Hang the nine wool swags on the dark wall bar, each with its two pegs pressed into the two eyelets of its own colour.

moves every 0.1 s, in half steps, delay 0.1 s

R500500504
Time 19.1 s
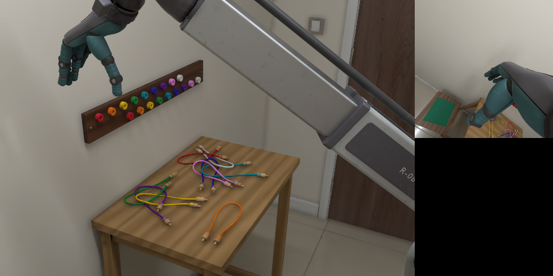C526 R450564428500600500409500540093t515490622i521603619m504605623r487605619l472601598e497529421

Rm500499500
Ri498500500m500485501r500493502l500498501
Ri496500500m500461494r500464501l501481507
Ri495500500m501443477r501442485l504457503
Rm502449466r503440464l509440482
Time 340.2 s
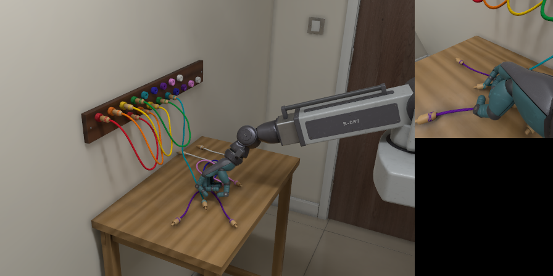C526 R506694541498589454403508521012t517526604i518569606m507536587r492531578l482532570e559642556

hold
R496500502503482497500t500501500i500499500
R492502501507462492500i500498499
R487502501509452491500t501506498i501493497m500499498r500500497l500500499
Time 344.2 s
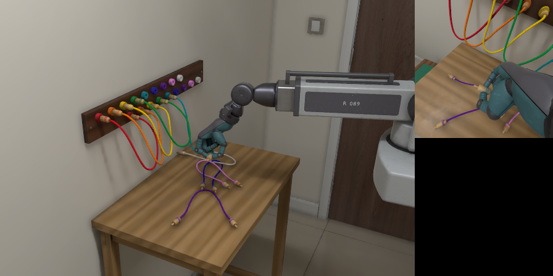C526 R504660545503591459414523545000t516536605i519558603m507532569r492529564l483531556e553611552

R468448527497558497500
R465452529497560497500
R463454530497560497500
R461454531497558499500
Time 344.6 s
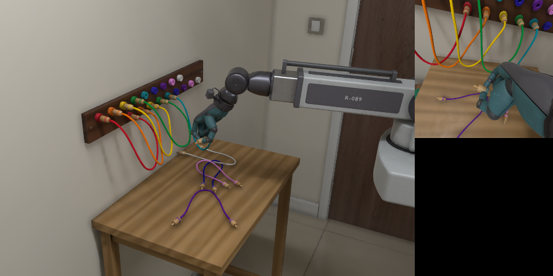C526 R496649551487590459440526576000t516536605i519558603m507532569r492529564l483531556e548602549

R460456533497558499500
R457458532496558500500
R456460533496558500500
R451460533496558500500
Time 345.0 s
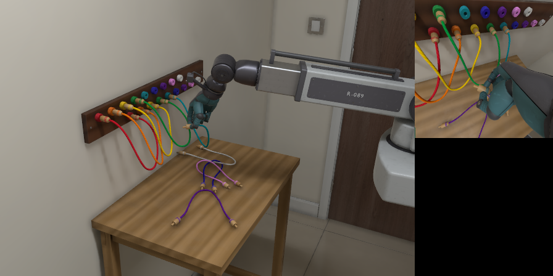C526 R487640557471589465477529593000t516536605i519558603m507532569r492529564l483531556e538593547

R448460536496558502500
R445462538496558502500
R443464539496554502500
R440468538496550502500
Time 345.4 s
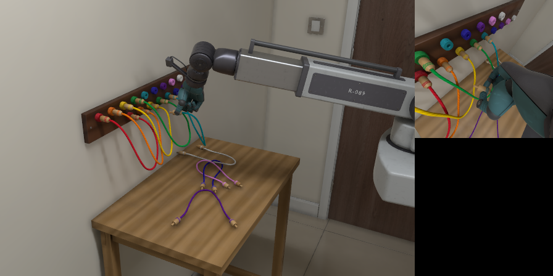C526 R476632565458588477516532593000t516536605i519558603m507532569r492529564l483531556e523586547

R444472536498542501500
R447478534498534501500
R456484529499522503500
R466492522
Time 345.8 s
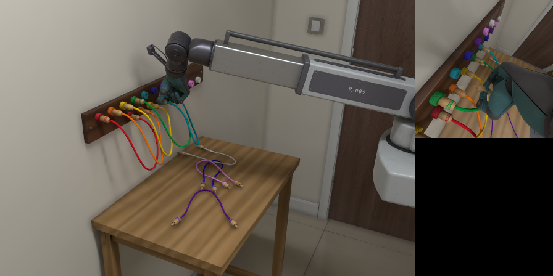C526 R464626572453587488542534584000t516536605i519558603m507532569r492529564l483531556e506580550

R478496514
Rt505526479i506477480l501500500
Rt504522483i505479484m500500499r500499497l501500499
R501500502t503518487i504483488
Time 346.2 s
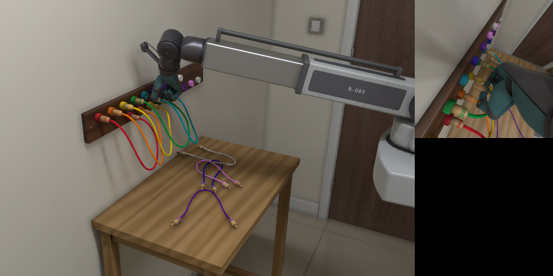C526 R460625574452587489543534584000t516536605i519558603m507532569r492529564l483531556e500579552

Rt502515490i503486491
R497500503498504501500r499500500l500500501
R494500505496512506500
R490500507493518510500i503485491m500500501l500500502
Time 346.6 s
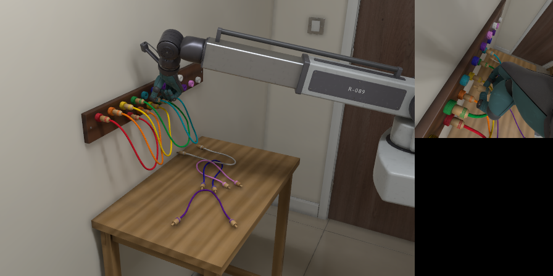C526 R460625574451587490545535582000t516535605i519559603m507532569r492528562l483531555e500579552

R489500509491520510500
R489500509494516507500
R490500507497508503500
R490500507
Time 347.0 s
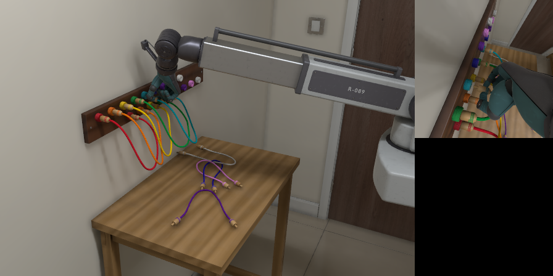C526 R457625576445583492552541575000t516535605i519559604m507532569r492528563l483531555e498579554

R491498509
R493498508
R492500506t504516489i503484489r500501500
Rt505519487i504481487l501500502
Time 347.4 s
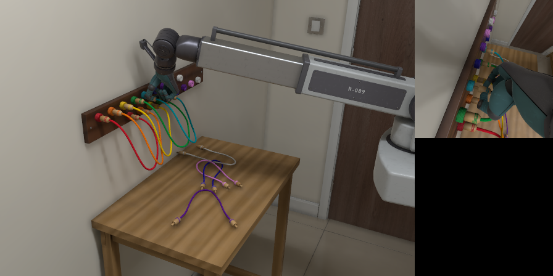C526 R456625577445583492552542575000t515535605i519559604m507532569r492528563l483531555e496579555

Rt506522484i505479484
Rt506524482i505477482r500500499
Rt507527479i506476479
Rt507529476i507474476
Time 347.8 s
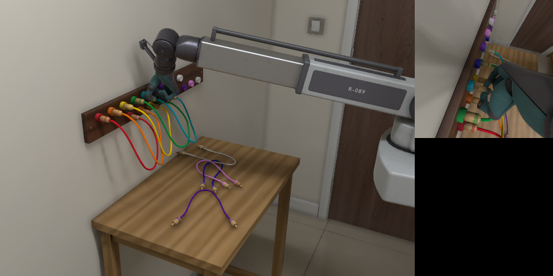C526 R456625577445583492552542575000t515536604i519558603m507532569r492529564l483531556e496579555

R498500501
R507500497
R513500494500500500500m500501500
R510500498t507525480i505477481r500500498l501500500
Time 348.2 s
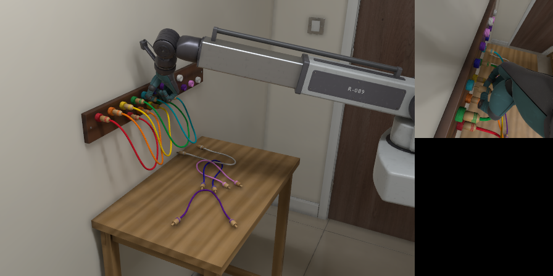C526 R457625576445583492552542575000t514536605i519558603m507532569r492529564l483531556e497579554

Rt507522484i505480485m500500499r500500497l501500498
Rt506518487i504483489m500499498r500499497
Rt505515490i503486492m500499499r500500498
Rl500500501
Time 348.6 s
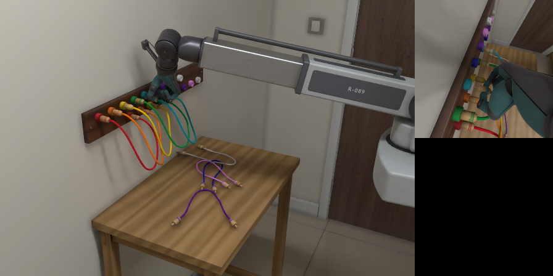C526 R458625576445583493552542575000t516535605i519559603m507532568r492528562l483531554e498579554

hold
Rm500501501r499501500l500500502
R501498502500496500500
R499494503498492501500
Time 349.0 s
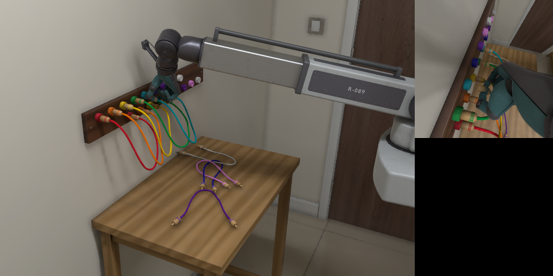C526 R458625575445583492552542575000t517535605i519559604m507532569r492529563l483531555e498579554

R497492503498492501500
R494494507
R493498508499498498500
R491500509
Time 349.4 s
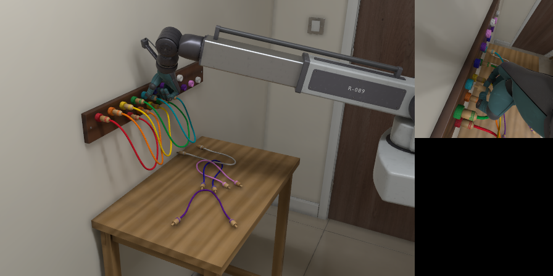C526 R457624576445583489548542577000t517535605i519559604m507532569r492529563l483531556e498578555

R492500506
R494500505
R494500505t503518488i504483488l501500501
Rt503521485i505480485
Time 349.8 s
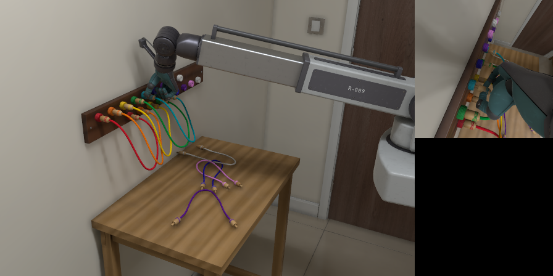C526 R456624576445583489549542577000t517535605i519559604m507532569r492529563l483531556e496578555

Rt504524483i506478483
Rt505526480i506477480
Rt505528477i506475477
R495502504t506531473i507473473
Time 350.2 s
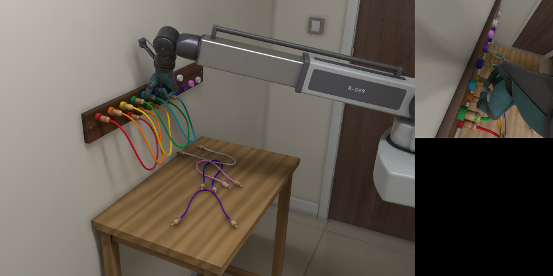C526 R456624576445583489549542577000t516535605i519558603m507532569r492529563l483531556e496578556

R493506508501500502500
R491504509t507531473i507473473
R493500510t508530474
R494498507
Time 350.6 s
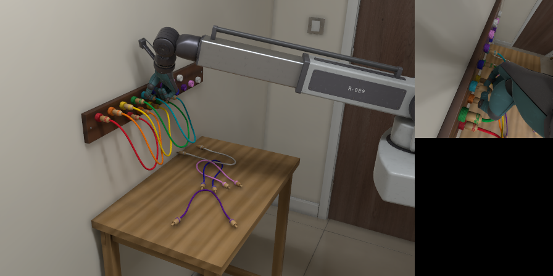C526 R455624577445583490548542577000t514537604i519559602m507532569r492529563l483531556e496578556

R493496503
R492496501
R491500500
R490502502
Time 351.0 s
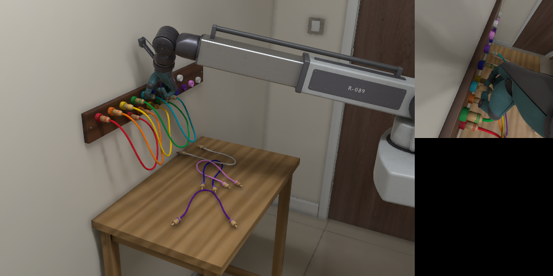C526 R455624577445583490549542577000t514538604i519560602m507532569r492529563l483531556e496578556

R491502504
R490502507
hold
R492502506
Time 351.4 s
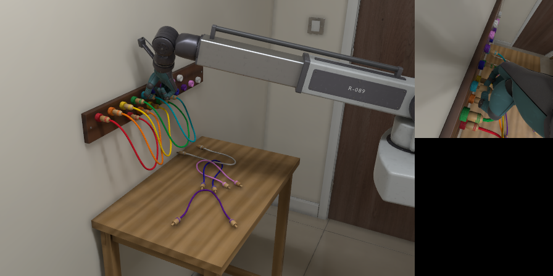C526 R455624577445583490549542577000t514538604i519560602m507532569r492529563l483531556e496578556

hold
hold
R484500509
R477498512499498498500
